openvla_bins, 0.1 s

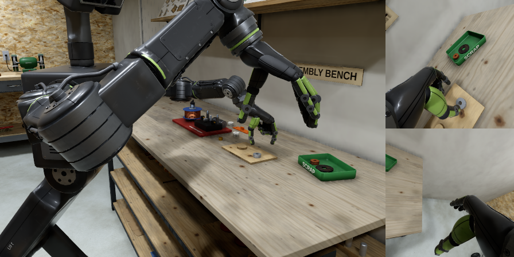R 149 -19 580, 1 96 28, 99 3 -13, 96, tips 15 -12 123, 21 106 124, 4 106 125, -13 107 122, -28 104 102. L 251 46 1157, 2 96 28, -100 3 -2, 36, tips 15 -11 124, 15 -82 126, 6 -43 74, -10 -40 65, -21 -39 59. Base. Camera 435, -1 -96 -27

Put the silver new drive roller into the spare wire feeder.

128 128 128 128 128 128 255 128 128 128 128 128 128 128 128 128 128 128 128 128 128 128 125 131 130 129 129 129 98 128 128 128 128 128 128 128 128 128 128 128 128 128 128 128 128 128 128
